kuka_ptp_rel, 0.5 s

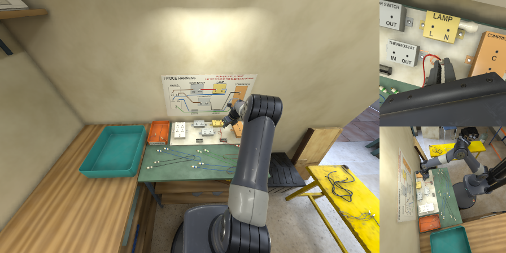R joints 14 57 61 17 50 -56, 674 -104 83, 27 16 -95, 52 -85 0, 10. Torso joints 480. Base. Head 0 45. Camera 23 153 728, 71 0 -71, 0 -100 0

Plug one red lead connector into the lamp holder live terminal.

PTP_REL {A1 -4.31, A2 0.65, A3 6.85, A4 23.67, A5 -25.41, A6 -3.60}
GRIP(0.2)
